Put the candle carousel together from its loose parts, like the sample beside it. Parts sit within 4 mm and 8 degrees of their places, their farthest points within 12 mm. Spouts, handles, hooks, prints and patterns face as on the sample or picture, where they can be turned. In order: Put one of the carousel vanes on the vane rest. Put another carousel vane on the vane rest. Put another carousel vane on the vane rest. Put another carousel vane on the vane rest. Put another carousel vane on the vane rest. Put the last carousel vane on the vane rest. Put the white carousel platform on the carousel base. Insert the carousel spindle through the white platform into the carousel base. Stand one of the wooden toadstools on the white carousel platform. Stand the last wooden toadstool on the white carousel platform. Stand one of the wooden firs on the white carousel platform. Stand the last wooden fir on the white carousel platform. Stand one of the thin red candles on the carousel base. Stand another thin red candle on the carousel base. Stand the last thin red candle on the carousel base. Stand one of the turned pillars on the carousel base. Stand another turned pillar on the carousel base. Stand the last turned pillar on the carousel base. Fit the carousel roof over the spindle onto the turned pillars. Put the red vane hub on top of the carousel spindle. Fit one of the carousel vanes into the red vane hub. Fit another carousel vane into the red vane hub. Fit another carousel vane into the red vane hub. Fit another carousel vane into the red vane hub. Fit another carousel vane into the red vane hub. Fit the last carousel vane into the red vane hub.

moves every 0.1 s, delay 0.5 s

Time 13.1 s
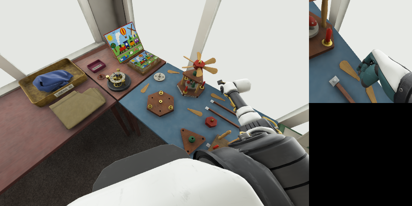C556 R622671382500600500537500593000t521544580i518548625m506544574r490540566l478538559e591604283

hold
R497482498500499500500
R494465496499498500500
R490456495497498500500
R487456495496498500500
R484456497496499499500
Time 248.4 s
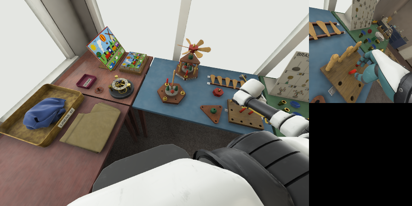C556 R645657348505600500600495506028t515526624i524568626m507569625r490540566l479539560e611583268

hold
R498497500
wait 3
R499508500
R498517500
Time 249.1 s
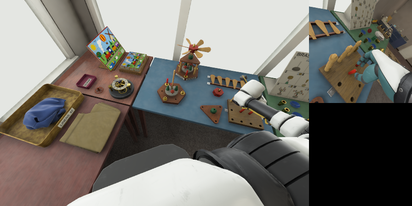C556 R645658347505600500600495506028t515526624i524568626m507569625r490540566l479539560e611583268

R497520500
R498515500
R498508499
hold
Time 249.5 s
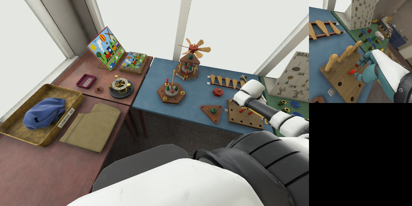C556 R645658347505600500600495506028t515526624i524568626m507569625r490540566l479539560e611583268

R499498500
Rt500505500i500493500m500495500
hold
Rt500505500i500493500m500495500
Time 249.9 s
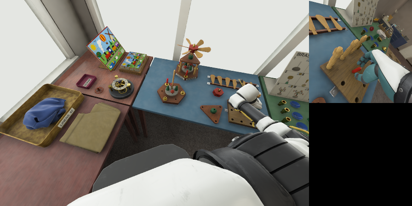C556 R645666347505600500600495506028t515526624i524568626m507569625r490540566l479539560e605595268

Rt500505500i500493500m500495500
Rt500504500i500493500m500495500
Rt500505500i500493499m500494500
Rt500505500i500493499m500494500
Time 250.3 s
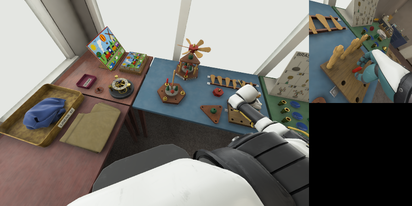C556 R645667348505600500600495506022t515528625i524565626m507566625r490540566l479539560e604596268

Rt499500500m500494500
Rt500505498i499497499m499498498
Rt501515495i498495498m499495497r500501498l500501498
Rt503523491i498493496m499493495r500500497l501500497
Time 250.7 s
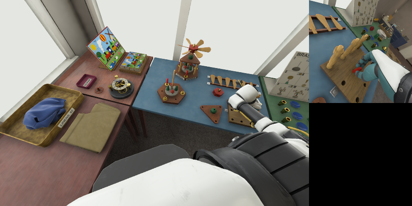C556 R645667347505600500600495506009t515534625i524556626m507560626r490540566l479539560e604596268

Rt503522491i498491496m499491495r500500497l501500497
R499497500t502521492i497490496m499489495r500500497l501500497
R499491500t502519493r500500497
R499486500r500500497l500500498
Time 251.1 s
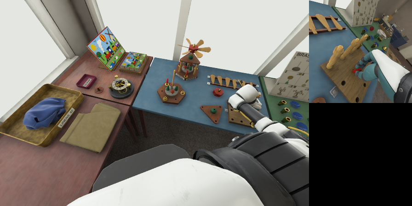C556 R645667348505600500600495506006t515534625i524552626m506557625r490540566l479539560e604596268

R499483500m501488494r500500497l500500498
R499485499
R499490499m500488494r500501497l500501498
hold
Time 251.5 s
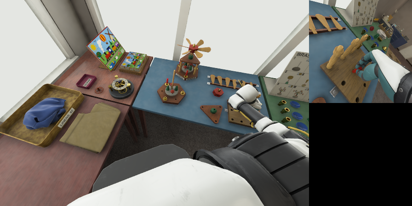C556 R645666347505600500600495506002t515538624i523552625m505557625r490540561l479539555e605595268

hold
Rt501519492i498491496r499501499l500501499
R497497500500499500500
R485492506499496499500
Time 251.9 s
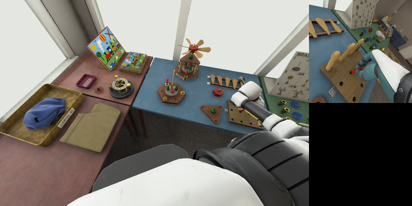C556 R645661348505600501600495506002t515538624i523552625m507558625r490540559l479539553e608589268

R471487512499493499500r500501499l500501499
R460487516500490499500
R453489518500488499500
R450491519500488500500
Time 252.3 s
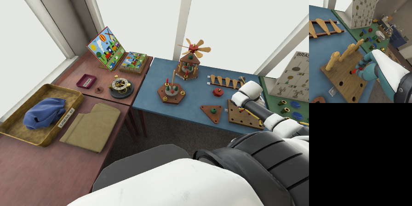C556 R645661348505600500600495506002t515538624i523551625m506557625r490541557l478541552e609588268

R450493519500488501500
R450494518501487501500
R450495518501487501500
R451495518501487501500
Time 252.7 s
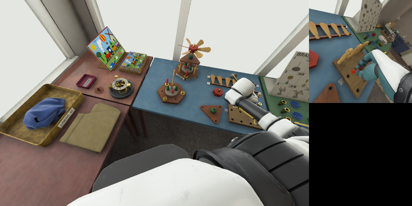C556 R630656354507600500598493520002t515538624i523551625m506557625r490542556l478542551e606593268

R450495519501487501500
R450495519501487501500
R450496519501488500500
R451496518501488500500
